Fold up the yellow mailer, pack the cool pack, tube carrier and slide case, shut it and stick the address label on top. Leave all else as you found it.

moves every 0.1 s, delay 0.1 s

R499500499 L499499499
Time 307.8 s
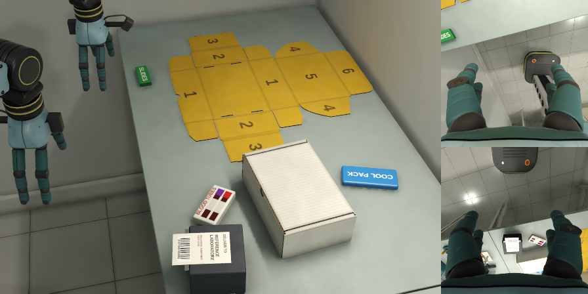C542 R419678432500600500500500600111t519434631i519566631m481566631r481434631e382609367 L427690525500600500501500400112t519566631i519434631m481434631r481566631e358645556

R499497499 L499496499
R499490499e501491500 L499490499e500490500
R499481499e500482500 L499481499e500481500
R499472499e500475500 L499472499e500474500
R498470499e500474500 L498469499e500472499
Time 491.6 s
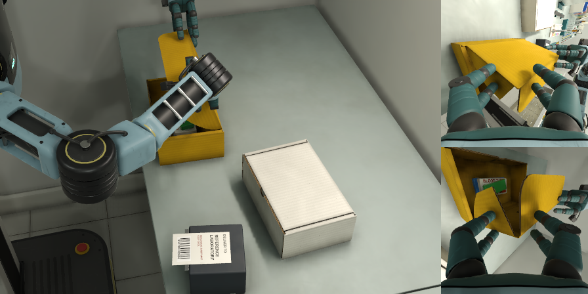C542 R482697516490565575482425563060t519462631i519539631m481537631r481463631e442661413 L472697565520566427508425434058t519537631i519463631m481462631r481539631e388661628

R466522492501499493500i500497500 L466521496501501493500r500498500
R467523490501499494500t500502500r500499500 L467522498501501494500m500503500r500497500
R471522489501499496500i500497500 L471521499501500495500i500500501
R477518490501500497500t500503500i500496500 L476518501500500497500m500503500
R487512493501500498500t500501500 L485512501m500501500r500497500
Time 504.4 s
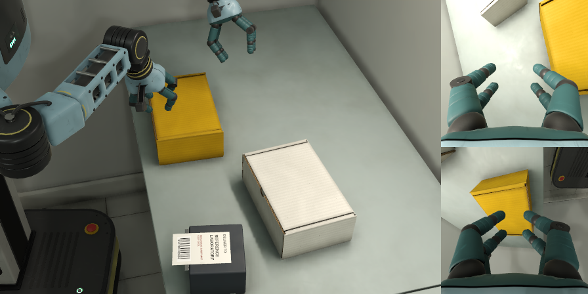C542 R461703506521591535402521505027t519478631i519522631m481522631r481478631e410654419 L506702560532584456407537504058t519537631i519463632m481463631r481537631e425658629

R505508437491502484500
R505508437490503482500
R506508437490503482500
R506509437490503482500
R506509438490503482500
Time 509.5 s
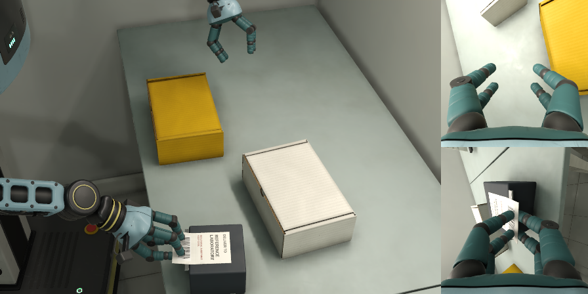C542 R475728429577564504436577497000t519493631i519507630m481507631r481493630e369654406 L506702560532584456407537504058t519537631i519463632m481463631r481537631e425658628

R504487501m500488494
R508482501
R510479501
R512477502
R513476502
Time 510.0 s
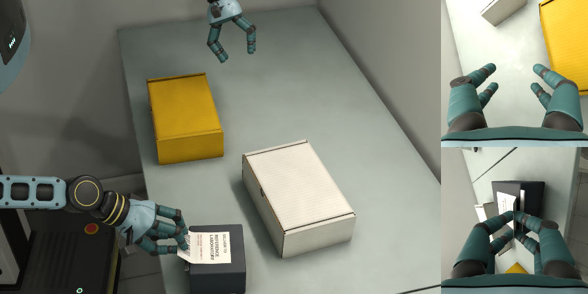C542 R478721429577564505436577497000t519494631i519506629m481505630r481493630e369653406 L506702560532584456407537504058t519537631i519463632m481463631r481537631e425658628

R514475502
R514474501
R513472501
R512470501
R510467502
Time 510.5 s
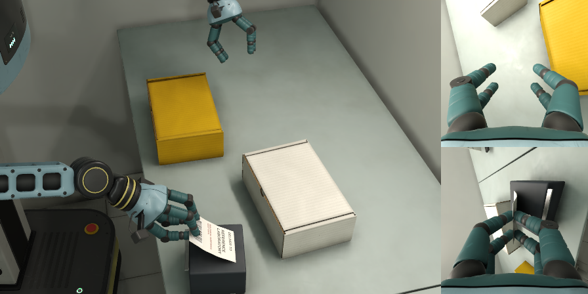C542 R484710429577564505436577497000t519494631i519506629m481505630r481493630e372653406 L506702560532584456407537504058t519537631i519463632m481463631r481537631e425658628

R507467502i500491496m500491496
R504470501
R501478501
hold
hold
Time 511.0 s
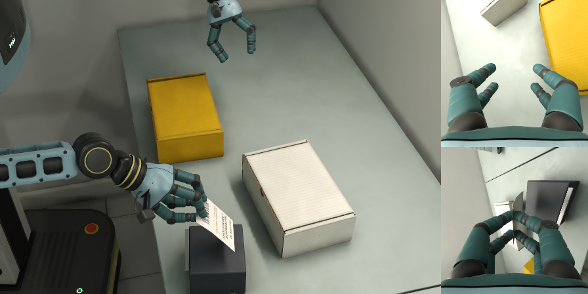C542 R487699429577564505436577497000t519494631i519506629m481505630r481493630e372652406 L506702560532584456407537504058t519537631i519463632m481463631r481537631e425658628

hold
hold
R497499510500498500500 L490501505502505501500t500512500i500488499m500488500r500511500
R496499521500495500500 L480504509504511503500t500524500i500476499m500476500r500523500
R494499537500490500500 L468507515509522505500t500525500i500473499m500473500r500527500
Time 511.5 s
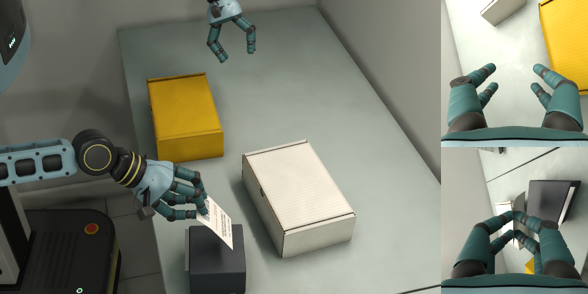C542 R487698430577564505436577496000t519494631i519506629m481505630r481493630e372652406 L505702560531584457407537505061t519539631i519461632m481462631r481539631e425658629

R493500549500485500500 L459510518514533507500t500517500m500480499
R492500558500479500500 L455510519519542508500t500509499m500489499
R491500562500475500500 L455510519522547507500t500504500i500496500
R491499564500471500500 L455510518524548504500e504491495
R492498564500468500500 L455510518524548501500e501488500
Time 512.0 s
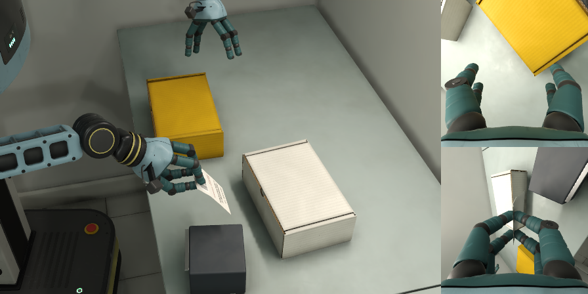C542 R484698454572564526439577478000t519494631i519506629m481505630r481493630e376653406 L487707568502596470423520561112t519566631i519434631m481434631r481566631e424657631

R492497564500465500500r500514493 L453510518523547498500
R492497565500464500500e534505505 L452511519521543496500
R492497565501463500500e540501509 L458509517516533496500
R492497565501462500500 L467507514511522497500
R492499565501462500500 L480505509
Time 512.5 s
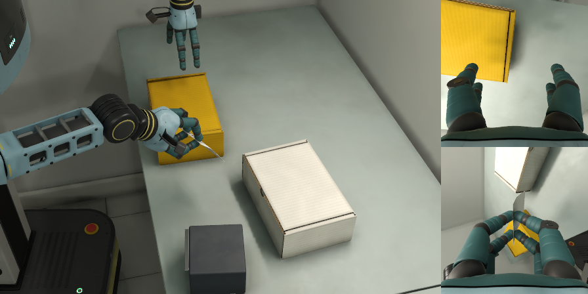C542 R480698482549565558458576451000t519494631i519506629m481505630r481494630e391654409 L467712576498600502474498597112t519566631i519434631m481434631r481566631e421653636

R493500565501462499500 L490502504502505500500
R492501565501464499500
R492501565501466500500
R491502565500468500500
R491504565500471500500e549507544
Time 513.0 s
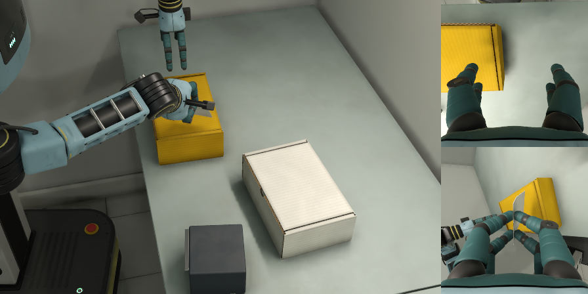C542 R476698511512564576490577437000t519494631i519506629m481505630r481494630e413658422 L464713578499600505481495598112t519566631i519434631m481434631r481566631e420653637

R491505563500475499500 L499500501
R491505558500480499500
R492503547500486499500t500509495i500492497
R493503534501492500500
R496501519501496500500
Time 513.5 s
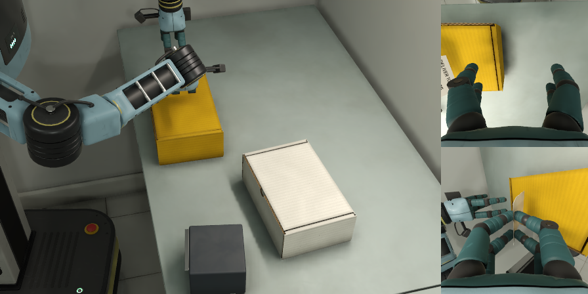C542 R472700536486565575511576436000t519494630i519506630m481505630r481494630e428660439 L464713578499600505481495598112t519566631i519434631m481434631r481566631e420653637

hold
hold
hold
R499500500
hold
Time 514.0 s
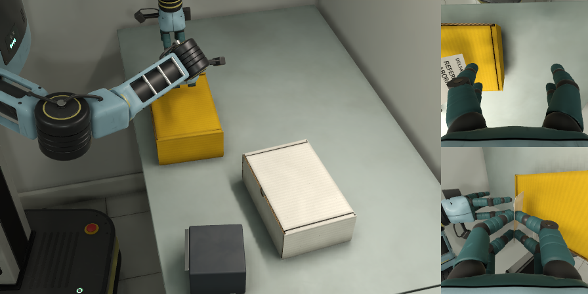C542 R472701539485564575512577437000t519495630i519506630m481505630r481494630e429661441 L464713578499600505481495598112t519566631i519434631m481434631r481566631e420653637

R499504501
R498512501
R499521499
R499527495
R500528491 L500502495
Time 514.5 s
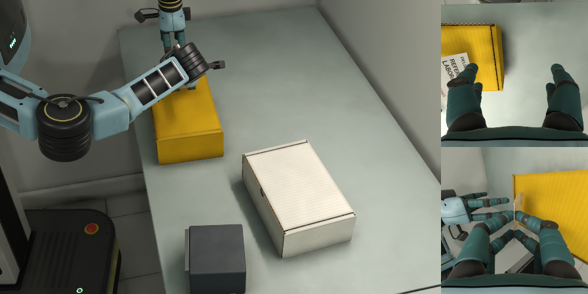C542 R472704539485564575512577437000t519495630i519506630m481505630r481494630e429663441 L464713578499600505481495598112t519566631i519434631m481434631r481566631e420653637

R501527486 L502506486
R502525484 L504510476
R502522483 L505514469
R502520485 L505517467
R502518487 L504518471500501499500
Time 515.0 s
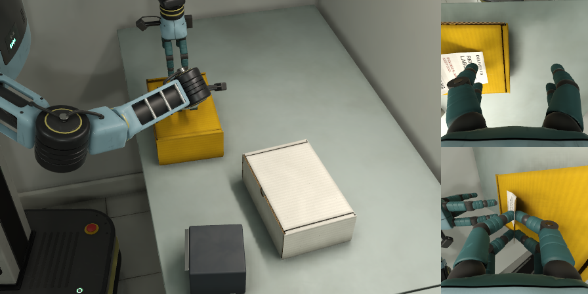C542 R473717533485564575512577437000t519495630i519506630m481505630r481494630e426669439 L466717570498600505481495598112t519566631i519434631m481434631r481566631e425656629

R500513491 L503519479
R500507495 L501518488
R499502498 L500517496
L498515502
L498511504
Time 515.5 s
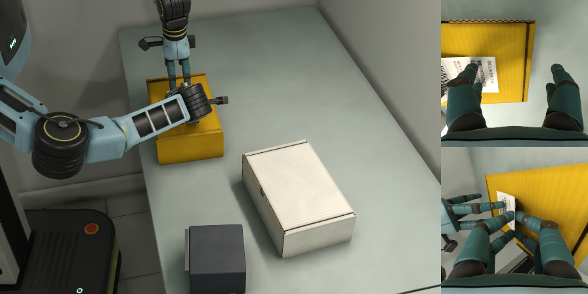C542 R474721530485564575512577437000t519495630i519506630m481506630r481494630e426670439 L467724563499600505481495598112t519566631i519434631m481434631r481566631e428659624

L498510504
Lm500504502
Li500504502
Lm500506503
Li500505502m500507503
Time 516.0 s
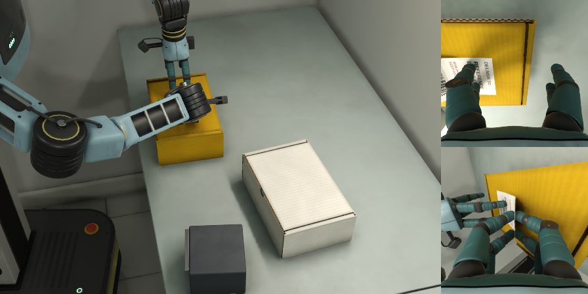C542 R473721530485564575513577437000t519495630i519506630m481506630r481494630e426670439 L467726563501600502481498598112t519566631i519431630m481430629r481566631e426660626

Li500506502m500508503
Li500507503m500509504
R500500499
Li500507503m500510504
hold
Li500507503m500511504
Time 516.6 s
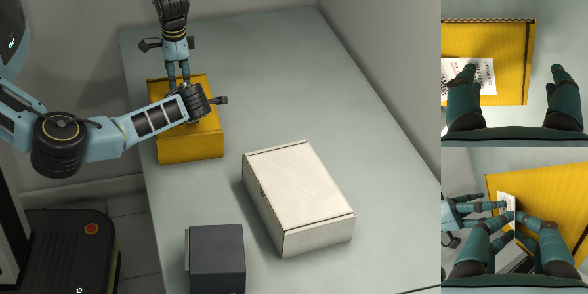C542 R473721530485564575513577437000t519495630i519506630m481506630r481494630e426670439 L467726563501600501481499598112t519566631i519432630m481431630r481566631e426660627

Li500508503
Lm500512504
Rt500506498i500493497m500492497r500510495
R500498500t500502499i500497499m500497499r500504498 Li500508503m500512504
R500497500498500500500t500499500i500501500m500501500r500499500 L498508502i500508503m500513504
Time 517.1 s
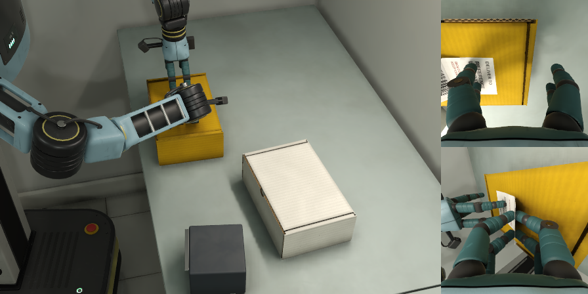C542 R473721530485564575512577437000t519495630i519507630m481506630r481494630e426670439 L467725563501600501482499598112t519566631i519433631m481432630r481566631e426660627

R499497502489500498500t500497500i500503500m500503500r500497500
R499498504479500496500t500495500i500505500m500505500r500495500e514471512 Li500509503
R499499505471500495500t500490500i500510500m500510499r500490500 Lm500513505
R499499504468500494500m500510500r500491501 Lm500513505
R499501503467500493500t500494501i500506501m500509500 Lm500514505
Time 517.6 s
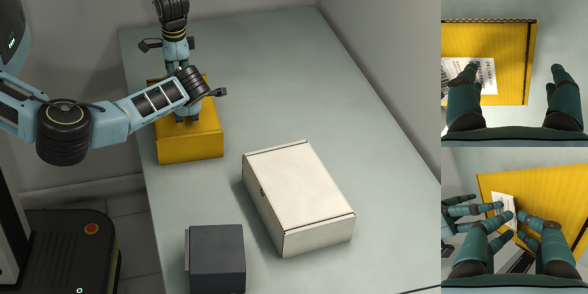C542 R473721531487578562515563424006t519489630i519512630m481512631r481490630e429663442 L467726563501600501481499598112t519566631i519433631m481433630r481566631e426660627

R500501501469500493500i500502501m500506500
R501500496475500495500 Lm500515505
R502499490482500496500
R503497484487500497500 Lm500516505
R504495480489500498500m500506500 Li500510503
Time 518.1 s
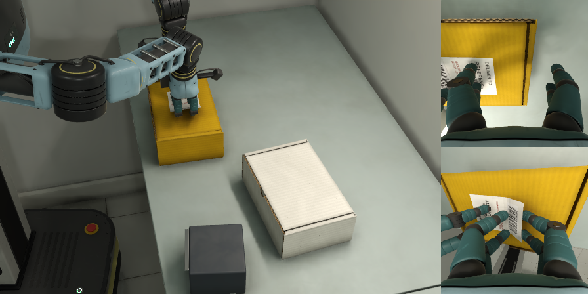C542 R474723530496597523518523404018t519483631i519517631m481515630r481483631e435650455 L467726563501600500482500598112t519566631i519432630m481431630r481566631e426660626

R503493481486500498500m500504501 Li500511503m500518506
R502493486483500497500m500499500 Li500511503m500518506
R502494493486500498500m500497501
R501497497492500499500m500497500
Lm500518505
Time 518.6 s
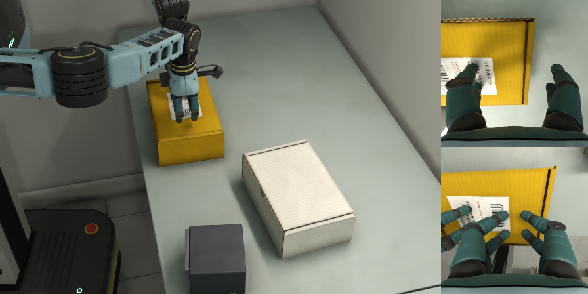C542 R475720523499600504518504402018t519483631i519517631m481519631r481483631e436646458 L467726562501600501481499598112t519566631i519434631m481432630r481566631e426660626

Lm500519506
Rm500499500 Li500509504m500520506
hold
hold
R499500502 Lm500520506
hold
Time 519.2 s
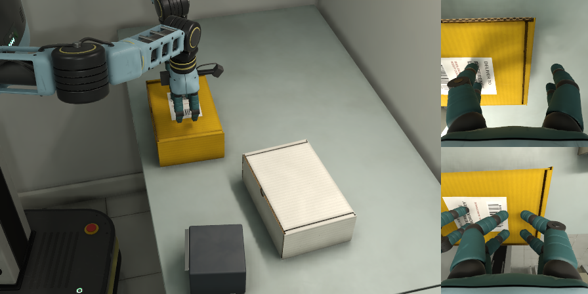C542 R475720522499600502519502402018t519483631i519517631m481517631r481483631e436645459 L467726563501600501482500598112t519566631i519434631m481432631r481566631e426660626

R499500502 Lm500521506
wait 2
R500500501
Lm500522506
R500503501498499499500t500488500i500511500m500511500r500488500
R500508501494498499500t500477500i500523500m500523500r500476500
R500513502493498499500t500466500i500534500m500534500r500466500
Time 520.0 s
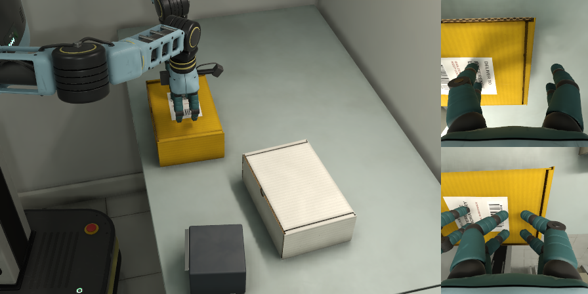C542 R475720523500600502519502402021t519481631i519519632m481518631r481482631e436645459 L467725562501600501482500598112t519566631i519434631m481433631r481566631e426660626

R500515502t500463499i500539499m500539499r500461499 Lm500522505
R500513502t500471499i500531499m500531499r500469499 L498506503505499502500
Rt500482499 L497502501505498502500m500523506
Rt500490499 L497500500505498502500i500508502m500522505
Rt500494499r500496500
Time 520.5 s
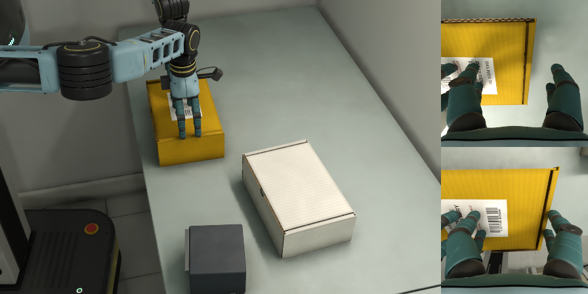C542 R475725523501600497520497402111t519435631i519564631m481564631r481436631e437647462 L467725562501600501480499598112t519566631i519437632m481437632r481566631e427660626

R499503500 L497502505i500504501m500517504
R500503495r500498500 L496503510i500501500m500514503
R501503490t499499499 L496504514i500499500m500512503
R502503487t499501500 L496504516i500498500m500511503
R502502485t499504501r500503501 L496499515i500497499m500509503
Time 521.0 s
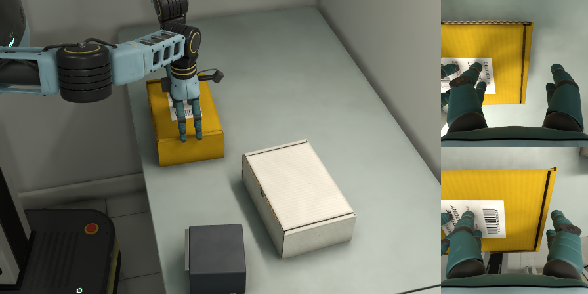C542 R476725521501600497521497402111t519427629i519566631m481566631r481430630e437647460 L466724564500600503480497598111t519566631i519439633m481440633r481566631e426660628

R503501484t500506502 L497490512i500497499m500509503
R502501484t500507502r500506502 L497477513i500497499m500507502e497485507
R502502484t500508503r500506502 L495464519i500497499m500501500
R502502484t500508503r500506502 L493456525m500490497
R502502484r500506502 L492455530m500488496
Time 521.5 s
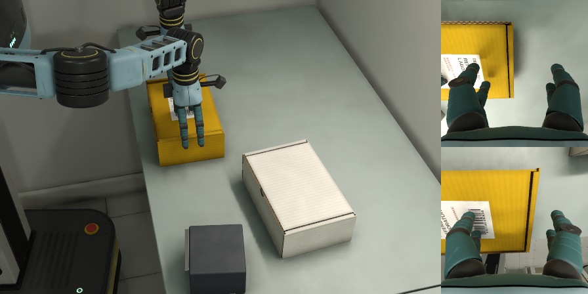C542 R477725515500600497521497402111t518431629i519566631m481566631r481431630e436647456 L465716571499600504480496598112t519566631i519435632m481446635r481566631e422654634

R502497485t501508503r500506502 L493460529m500489497
R502489487 L495468524
R502477485r500505502 L496479515m500497499
R503464480t500501501r500500501e494480489 L497489508
R504456474t500497499r500498499
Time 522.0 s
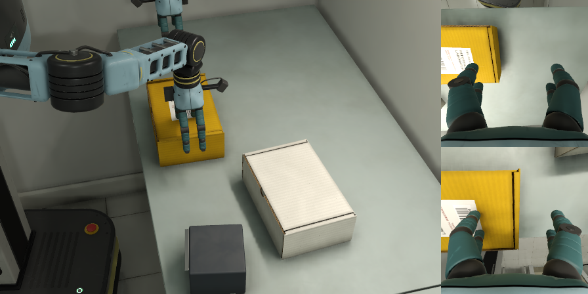C542 R478722510500600496521496402111t519438632i519566631m481566631r481437632e434645452 L463702581499600505480495598112t519566631i519435631m481434632r481566631e417650640

R505454469t500496499r500497499
R505460470499500500500 L499499499
R504469476
R503480484
R501490492
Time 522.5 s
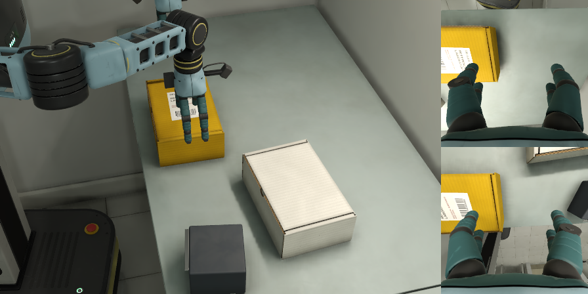C542 R481703497501600495521495402111t519434631i519566631m481566631r481435631e429636444 L462701582499600505480495598112t519566631i519435631m481434631r481566631e417649640

Rr500499500
hold
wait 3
R498499499
R498499498
hold
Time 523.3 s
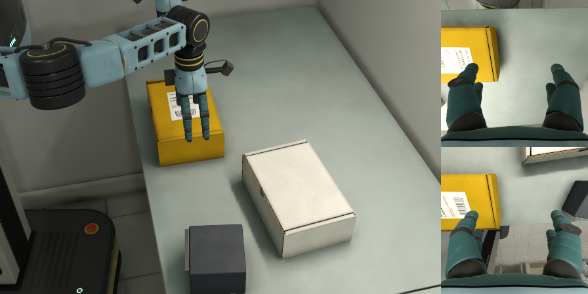C542 R481702496501600495521495402111t519434631i519566631m481566631r481434631e429636443 L462701582499600505480495598112t519566631i519435631m481434631r481566631e417649640

hold
hold
L499500500
hold
hold
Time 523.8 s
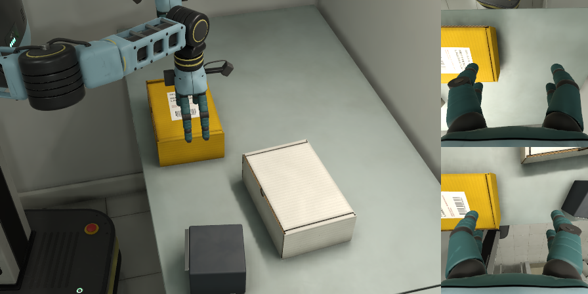C542 R481702496501600495521495402111t519434631i519566631m481566631r481434631e429636443 L462701582499600505480495598112t519566631i519435631m481434631r481566631e417649640

hold
hold
hold
hold
hold
